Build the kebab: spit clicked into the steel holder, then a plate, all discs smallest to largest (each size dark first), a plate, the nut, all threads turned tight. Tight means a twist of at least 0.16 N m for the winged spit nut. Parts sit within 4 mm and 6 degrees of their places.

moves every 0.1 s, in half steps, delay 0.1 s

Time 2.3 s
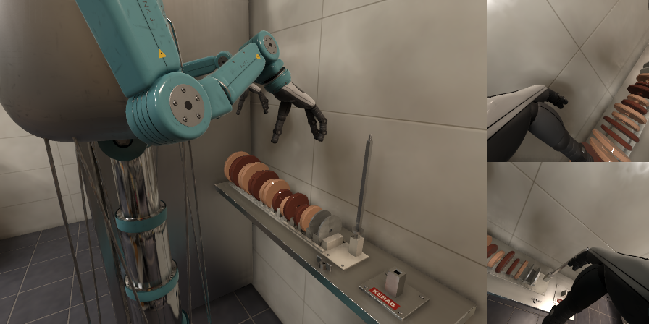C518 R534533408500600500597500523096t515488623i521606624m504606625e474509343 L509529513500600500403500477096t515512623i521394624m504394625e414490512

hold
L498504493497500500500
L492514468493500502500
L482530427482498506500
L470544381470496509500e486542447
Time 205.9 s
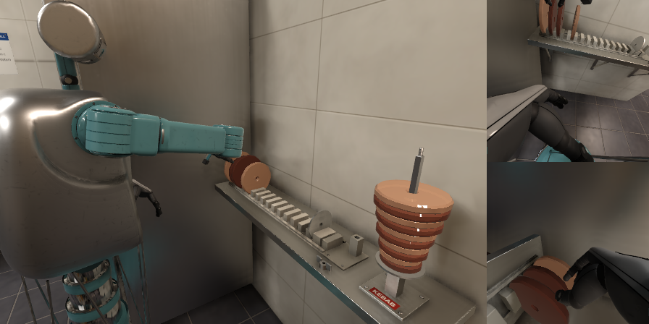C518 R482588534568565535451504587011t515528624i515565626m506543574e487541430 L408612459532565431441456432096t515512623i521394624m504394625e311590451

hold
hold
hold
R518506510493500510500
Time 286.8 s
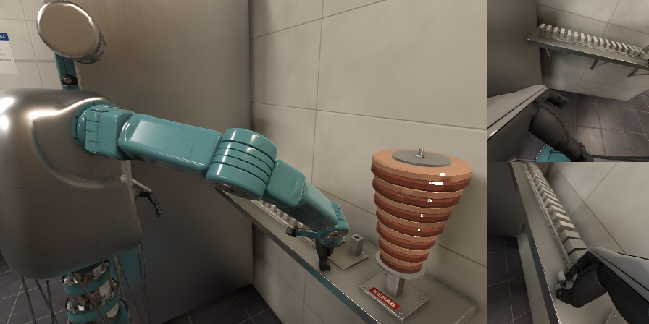C518 R555622398500600500544500590006t515531624i515561625m507543565e500530344 L408612459532565431441456432096t515512623i521394624m504394625e311590451

R500444500500502500500
R501420498500504500500m500501499
R503404497500512500500
R504398495500520500500
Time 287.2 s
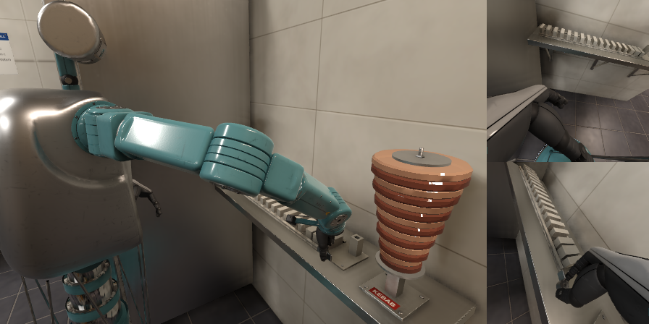C518 R555612399500600500545500589006t515531624i515561625m507544564e497527339 L408612459532565431441456432096t515512623i521394624m504394625e311590451

R506396496500526500500
R507394494499528502500
R509394495499528502500
R509394495500526500500
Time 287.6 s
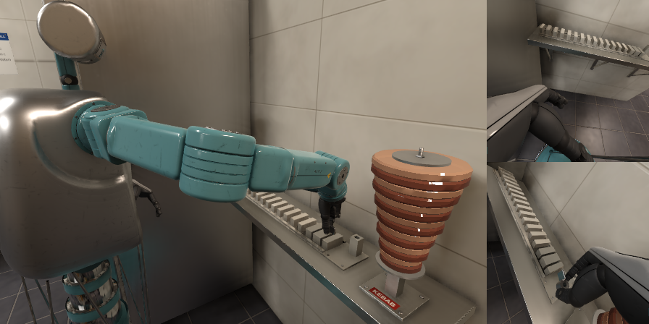C518 R556590398500600500560500580006t515531624i515561625m507544563e491525331 L408612459532565431441456432096t515512623i521394624m504394625e311590451

R506394496500526500500
R506394496500528500500
R506394496500528500500
R508394497499526502500
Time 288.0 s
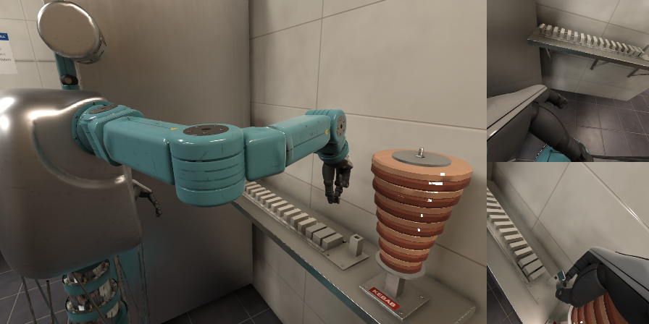C518 R558567397500600500575500566006t515531624i515561625m507544563e489524329 L408612459532565431441456432096t515512623i521394624m504394625e311590451

R508394497499526502500
R509396495500526500500
R509396493498528499500
R516400489498526499500
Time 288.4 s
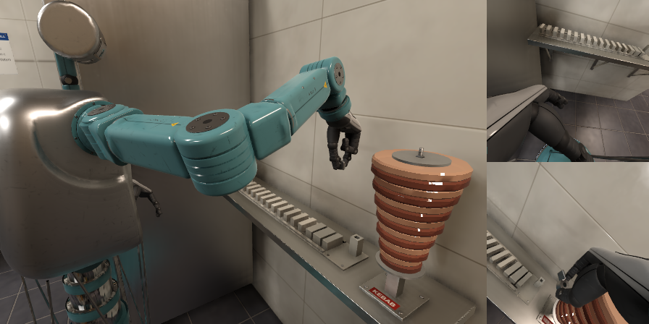C518 R559544396500600501586500550006t515531624i515561625m507544563e493520332 L408612459532565431441456432096t515512623i521394624m504394625e311590451

R534416477500524500500
R552436466499520502500e520468535 Le502500501
R565460456500514500500
R571480452498510499500
